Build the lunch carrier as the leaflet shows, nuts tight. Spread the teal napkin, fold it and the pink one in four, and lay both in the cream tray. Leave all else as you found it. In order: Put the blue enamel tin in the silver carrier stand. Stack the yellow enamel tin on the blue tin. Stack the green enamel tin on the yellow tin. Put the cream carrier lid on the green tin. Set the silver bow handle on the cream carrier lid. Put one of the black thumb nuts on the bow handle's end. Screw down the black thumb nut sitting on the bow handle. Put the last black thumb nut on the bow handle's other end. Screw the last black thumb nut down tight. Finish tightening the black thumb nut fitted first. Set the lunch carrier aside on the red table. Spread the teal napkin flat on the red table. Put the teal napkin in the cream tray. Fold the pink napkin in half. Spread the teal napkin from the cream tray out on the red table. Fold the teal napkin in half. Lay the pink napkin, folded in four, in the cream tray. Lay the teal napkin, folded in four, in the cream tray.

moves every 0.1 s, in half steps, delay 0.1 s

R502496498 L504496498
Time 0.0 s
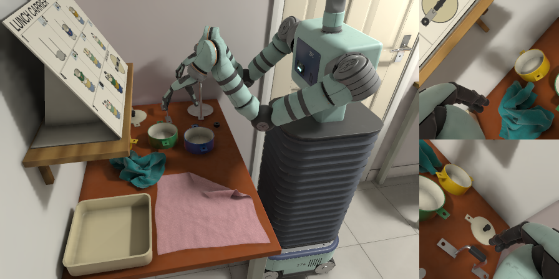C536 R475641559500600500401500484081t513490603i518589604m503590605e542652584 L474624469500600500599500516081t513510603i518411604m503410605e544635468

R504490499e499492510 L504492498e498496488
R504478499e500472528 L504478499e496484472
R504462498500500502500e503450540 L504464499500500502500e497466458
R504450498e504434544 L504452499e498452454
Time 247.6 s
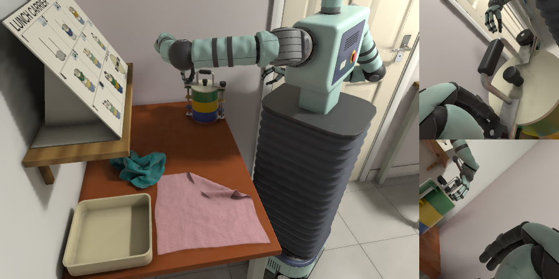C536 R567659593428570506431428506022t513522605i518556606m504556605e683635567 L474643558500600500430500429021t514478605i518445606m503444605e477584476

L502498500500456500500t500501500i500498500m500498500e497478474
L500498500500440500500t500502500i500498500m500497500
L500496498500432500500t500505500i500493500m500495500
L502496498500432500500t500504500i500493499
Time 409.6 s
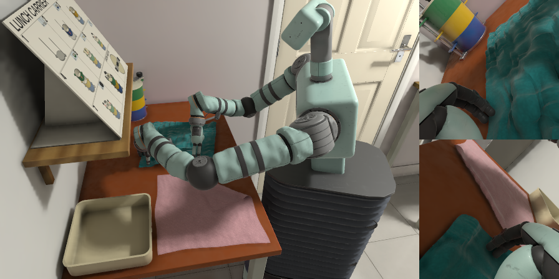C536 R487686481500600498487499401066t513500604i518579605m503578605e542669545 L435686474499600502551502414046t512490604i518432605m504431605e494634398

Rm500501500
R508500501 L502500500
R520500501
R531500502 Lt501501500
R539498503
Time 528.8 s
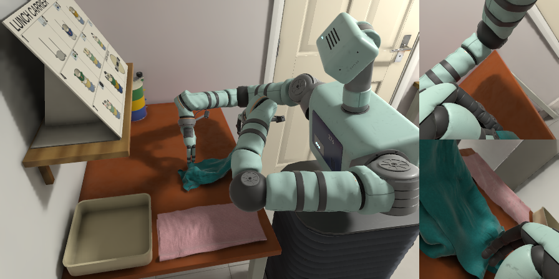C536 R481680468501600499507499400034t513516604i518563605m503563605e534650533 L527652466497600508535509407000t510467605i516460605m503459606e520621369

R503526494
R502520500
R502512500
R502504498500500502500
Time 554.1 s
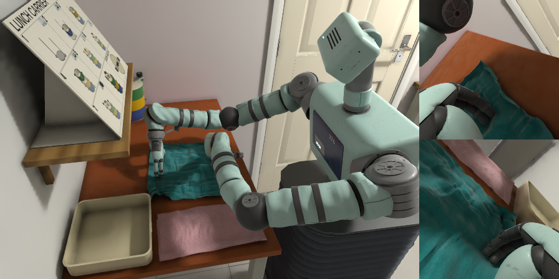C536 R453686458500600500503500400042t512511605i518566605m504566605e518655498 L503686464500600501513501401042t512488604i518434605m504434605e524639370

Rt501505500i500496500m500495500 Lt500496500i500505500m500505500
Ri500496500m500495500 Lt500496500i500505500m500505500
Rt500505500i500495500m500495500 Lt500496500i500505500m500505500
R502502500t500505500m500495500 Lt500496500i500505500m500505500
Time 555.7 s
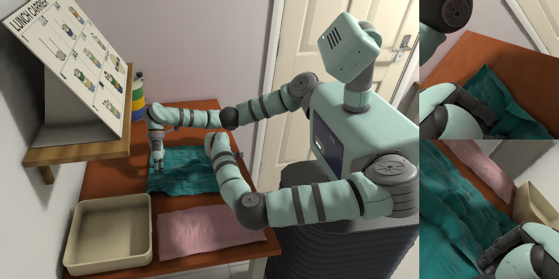C536 R452686458500600500503500400005t512527605i518546606m504543606e518655498 L503686464500600500513500401003t513473605i518456606m504457605e524639370

Rt501502499i499494498m500496499 Lt500493500
Rt501507498i499496499m500498499 Lt500494499m500502499
Rt501512497i499494498m500496498 Lt501489497i499506498m500504498
Rt501513497i499494498
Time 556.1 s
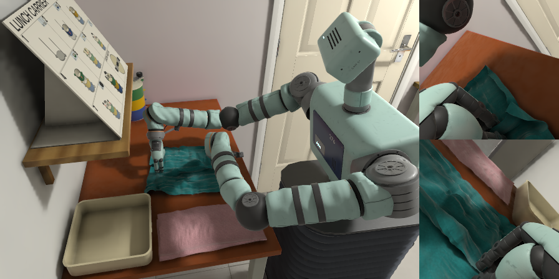C536 R453686458500600499503499400002t512527605i518543606m504540606e518655498 L503686464500600500513500401000t512472606i518459605m504460606e524639370

hold
Lt501489496i499506497
Lm501504498
hold
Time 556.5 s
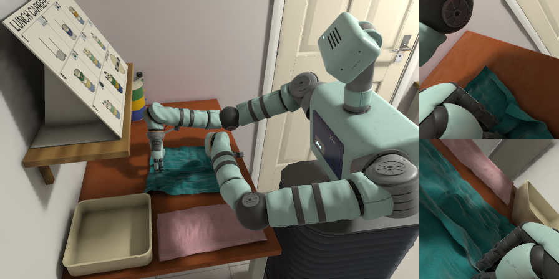C536 R453686458500600499503499400000t512529605i517543606m503541606e518655498 L503686464500600500513500401000t512472606i518460605m503460606e524639370

Li499506498
R502502500 L502502498
R504490499500500502500 L502488498
R504474501499500504500 L502472500t501488497
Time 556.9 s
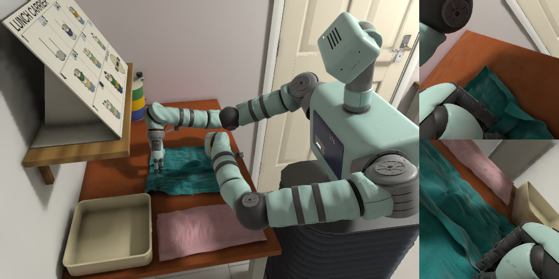C536 R453686458500600499503499400000t512529605i517543606m503541606e518655498 L503686464500600500513500401000t512472605i518459605m504461605e524639370

R506456501499500506500t501510497i500494498 L504456499
R508448499499500506500 L508448499
R508454497499500506500 L508454497502500500500
R506464499499500504500e496494497 L506466497
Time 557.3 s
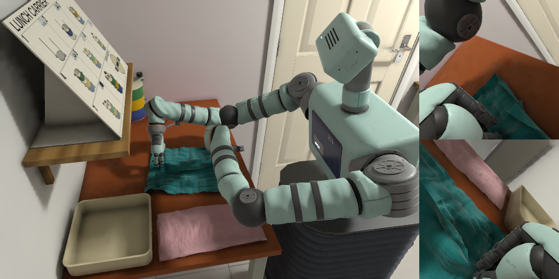C536 R453679458496600498503499400000t513531605i518542605m503541606e518654501 L504679464500600500513500401000t512471605i518460605m504460606e523634370

R504480499 L502480500
hold
hold
L504498498
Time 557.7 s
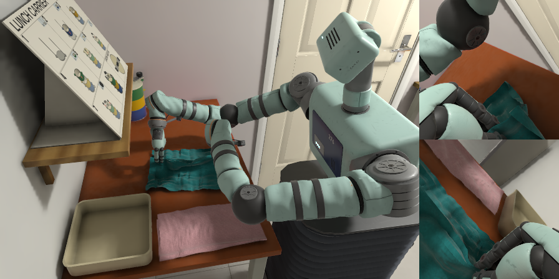C536 R453674458494600498503498400000t513531605i518542605m503541606e518654502 L504674464500600501513501401000t512471605i518460605m504460606e522632369

hold
R504488499501500504500 L504488498
R506472501499500508500 L506472501
R510454503497500510500 L508454503
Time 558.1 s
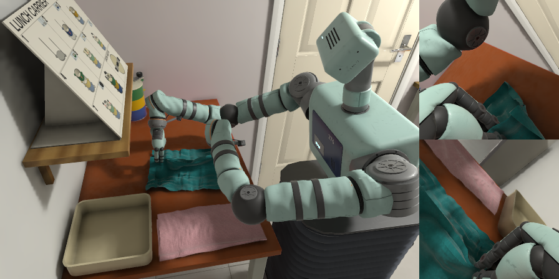C536 R453674458494600498503498400000t513531605i518542605m503541606e518654502 L504674464500600501513501401000t512471605i518460605m504460606e522632369

R513438504498500514500 L511438505
R513430506498500514500 L513430506
R513430504498498512500 L511430509
R512432502499498508500 L509430511
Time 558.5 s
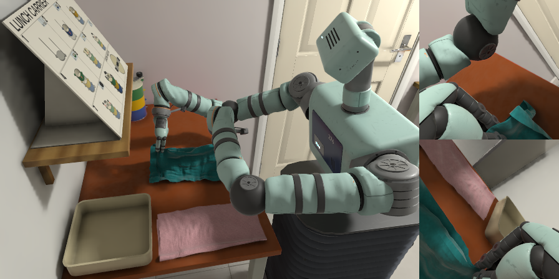C536 R455661459483599496503497400000t513531605i518542605m503541606e519652507 L506661465500600501513501401000t512471605i518460605m504460606e521624370

R510432501499500504500 L508432513
R508438501498500502500e488472504 L508438513
R508450501 L507452511
R506468499 L505468507
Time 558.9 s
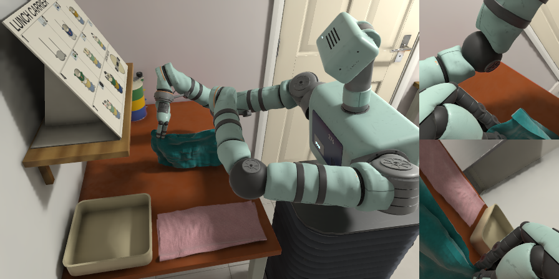C536 R457647460479598495504496400000t513531605i518542605m503541606e517646510 L507647469500600501513501401000t512471605i518460605m504460606e520614374

R504484498 L502484502500498502500
hold
hold
hold
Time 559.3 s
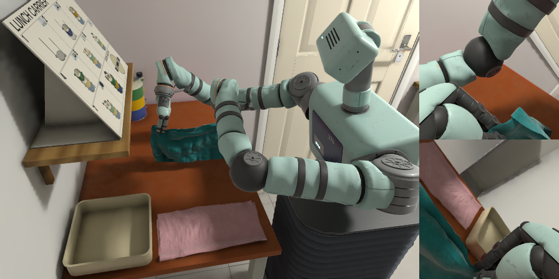C536 R457644460479598495504496400000t513531605i518542605m503541606e516643510 L507643470500600501514501401000t512471605i518460605m504460606e521611375

hold
hold
hold
hold
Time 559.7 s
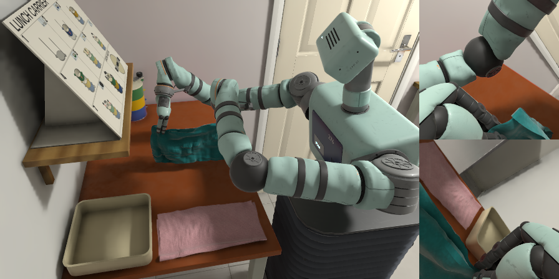C536 R457644460479598495504495400000t513531605i518542605m503541606e516643510 L507644470500600501514501401000t512471605i518460605m504460606e521611375

R505512491504500501500 L505512489504498499500
R510528483506498501500 L508528481506498501500
R511538472508498501500 L511538472508498501500
R512540464510498501500 L512542466508496501500
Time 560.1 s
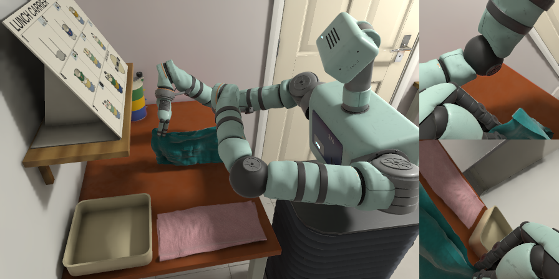C536 R458647459478598497505498400000t513531605i518542605m503541606e516645510 L508647468499600503515503401000t512471605i518460605m504460606e520615372

R512542454512498498500 L513544456510496501500
R514540448514498496500e495518458 L513542446510500501500
R513540444513498494500 L513542442510500503500
R511542442513498492500 L513542442512500502500
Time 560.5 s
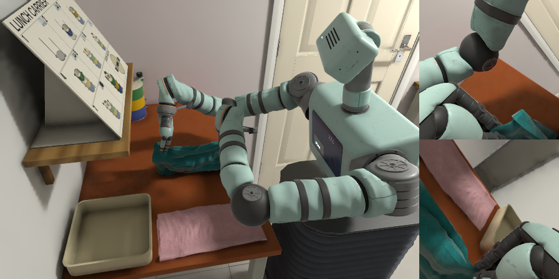C536 R460657450479598505506507400000t513531605i518542605m503541606e516650504 L510657459498599511517511402000t512471605i518460605m504460606e521625359

R511542444513498492500 L511544446512500502500
R511544446515498494500 L512546448512500502500
R512546448515500494500 L512548448512500500500
R510546448513500494500 L512548448512500500500
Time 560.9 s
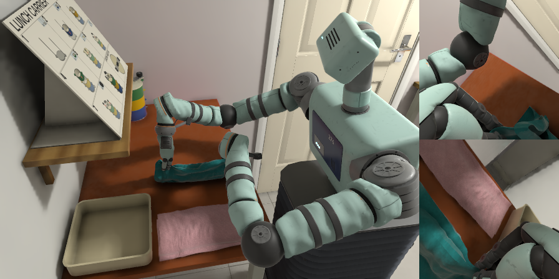C536 R462667438485598516508517402000t513531605i518542605m503541606e515651494 L512667448496598521517521404000t512471605i518460605m504460606e527637344

R510544450513500494500 L510548450510500503500
R510544452511500493500 L510544452508500503500
R509538457507500493500 L511538456506502501500
R509530463505500495500 L509532463
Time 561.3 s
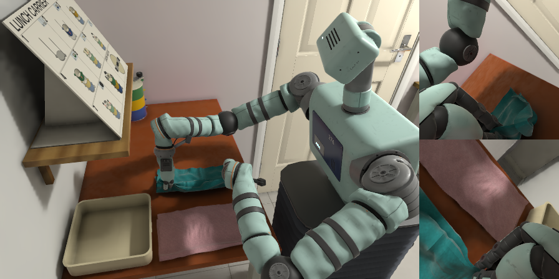C536 R464677429489596525509526404000t513531605i518542605m503541606e515652484 L514677438494596528516528406000t512472605i518460605m504460606e537648332

R508524471501500496500 L508526469
R505518477499500496500 L507520475
R504508487 L504510487
R503500496
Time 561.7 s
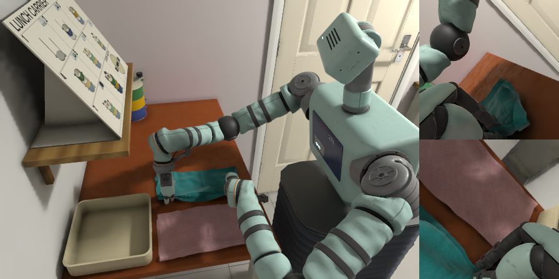C536 R465684420494596528511529405000t513531605i518542605m503541606e515652477 L516684429494595530515531406000t512472605i518460605m504460606e543651325

hold
hold
hold
R502496502
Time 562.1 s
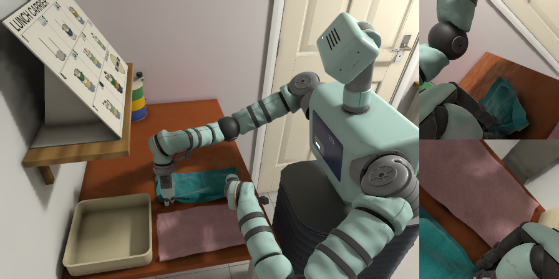C536 R465685419494596528511528405000t513531605i518542605m503541606e515652477 L516685429495595530515530406000t512472605i518460605m504460606e543651325

R502496504 L500498502
L501498504
R502496504
L502496502
hold
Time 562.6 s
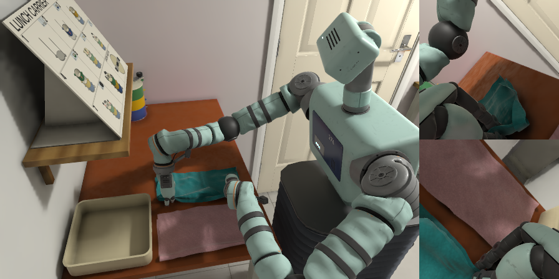C536 R465685420494596528511528405000t513531605i518542605m503541606e515652477 L516685429495595530515530406000t512472605i518460605m504460606e543651325

hold
Rt501507498i499497499m500498499 Lt501491497i500503499m499502499
R502496500t500498499i500507501m500508500 Lt500500498i500493501m499491500
Rt500488500i500517501m500515500 L502496500t500510499i500482502m499482500
Rt500484500i500520501m500519500 Lt500513500i500481501m500480500
R502496502t500485500i500518499m500514499 Lt500513500i500481499m501486499
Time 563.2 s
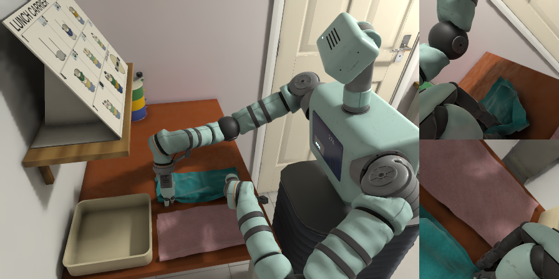C536 R465685420494596528511528405004t513529604i518546607m503546606e515652477 L516685429495595530515530406005t513472604i518455606m503454606e543651325

Ri500510498m500511499 Lm501490499
Rt500497500i500506499
Rt500499500i500503499
Ri500501500 Lt500502500
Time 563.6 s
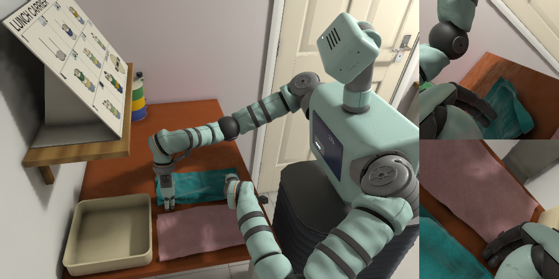C536 R465685420494596528511528405035t513515605i518563605m503562605e515652477 L516685429495595530515530406034t512484604i518437605m504438605e543650325

hold
Lt500502500
R502496500
hold
L502496500t501502501
R502494502
hold
R504488499e501500492 L504490499t500501500
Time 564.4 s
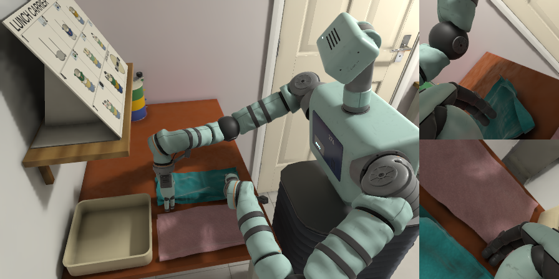C536 R465684420494596528511528405036t513515605i518564605m503564605e515652477 L516684429495595530515530406037t513486605i518437605m504436605e543650325

R503476496496500502500 L504478498498498500500
R505462493494500503500 L503462494496498501500t500499500
R505450491494500503500 L505450491494500499500
R505452491494500503500 L505450491494500499500
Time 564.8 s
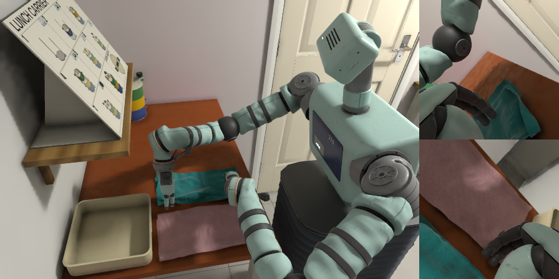C536 R465681419493596526510527404036t513515605i518564605m503564605e515652477 L516682428494596529516529406038t513486605i518437605m504436605e542647324

R505460493494500503500 L503458494496500499500
R503472496 L503474496
R502486500498500500500
L502496502
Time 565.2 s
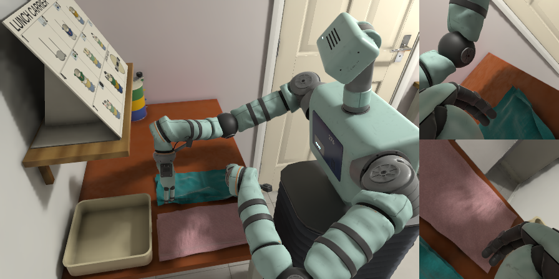C536 R466672417491597522510523403036t513515605i518564605m503564605e513649477 L516672426495597525517526405036t513485605i518437605m504436605e539640323

hold
hold
Re497492504
Re488476520
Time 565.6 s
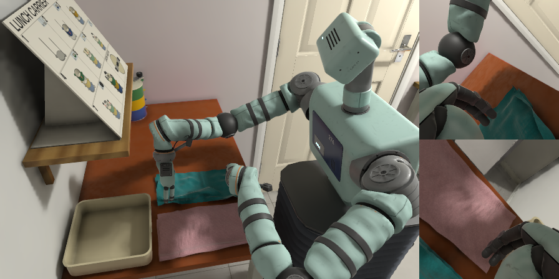C536 R466672417492597522510523403036t513515605i518564605m503564605e513649477 L516672426495597525517526405036t513485605i518437605m504436605e539640323

Re482462531
Re482454533
Re483452528
Re488458520
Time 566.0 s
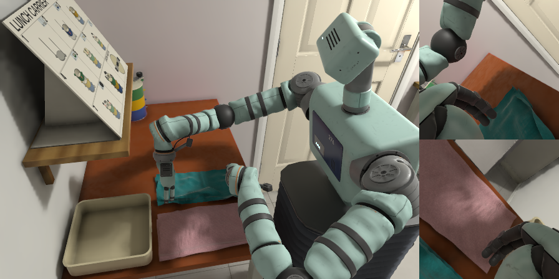C536 R466672417491597522510523403036t513515605i518564605m503564605e510642483 L516672426495597525517526405036t513485605i518437605m504436605e539640323

hold
hold
hold
R509496505498506500500t500498500i500502500m500503500 L501496492498494500500t499503499i500497500m500497500
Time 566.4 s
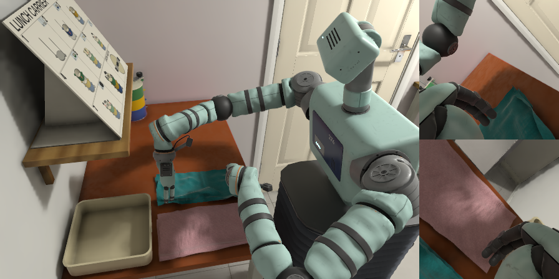C536 R466672417492597522510523403036t513515605i518564605m503564605e508636486 L516672426495597525517526405036t513485605i518437605m504436605e539640323

R518494512496514501500t500496500i500504500m500504500 L500494484496488499500t499504499i500496500m500496500
R529492519494520501500 L497492476496480497500t500504500
R535490524492526501500 L496492470496474497500t500502500
R540488527492532501500 L495492464496470497500
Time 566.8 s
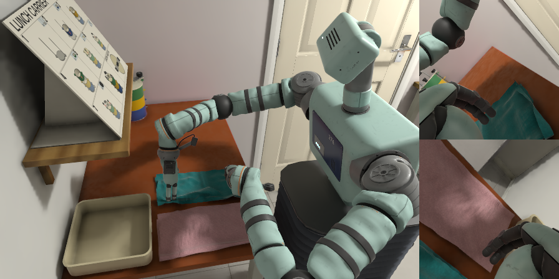C536 R469671419493598520501520402042t512512605i518567605m503567605e509638492 L516671423495597523525523406043t513488604i518433605m504433605e541639320

R542488529492534501500 L495490462495468495500
R544490527492532501500 L493492463493468495500
R544490527492532499500 L493494465493468495500
R541492523492532499500 L492494469493466495500
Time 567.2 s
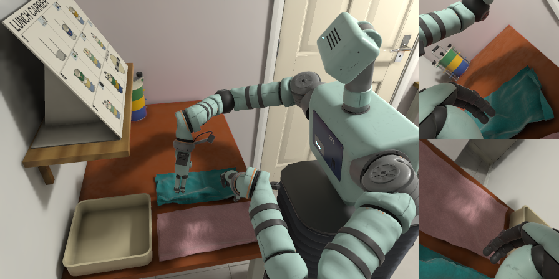C536 R478669425496599515476514404044t512511605i518568605m503568605e513639506 L514670414493598517548519414044t513489604i518433605m504432605e544637315

R538496517492532501500 L491496473493466495500
R538500513492530501500 L487500479493466495500
R535504510492530499500 L488502487493466495500
R533506506492528499500 L487502492493468495500
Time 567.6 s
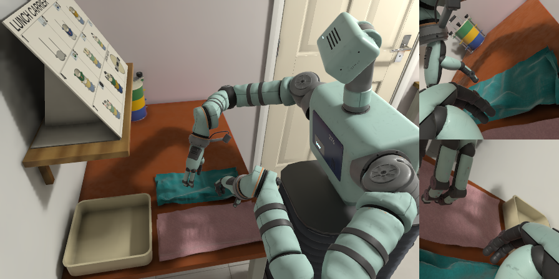C536 R487669429498600509454507412044t512511605i518568605m503568605e517640514 L512670408494599511569512429044t513489604i518433605m504432605e545635314

R535508504494528501500 L487504492493468495500
R535506504494528501500 L487504492493466495500
R535506504492528501500 L487504492494466497500
R533506504494526501500 L487504494494468497500
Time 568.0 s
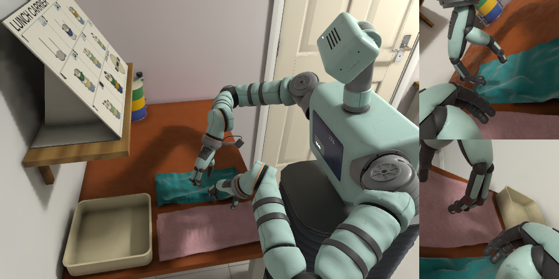C536 R494671430499600504436503424044t512511605i518568605m503568605e519642518 L508671406496600505585506448044t513489604i518433605m504432605e542634318

R529506502494524501500 L489502493496472497500
R522504501496518501500 L491500495496480497500
R516500502498512500500 L496500497496486497500
R508498501
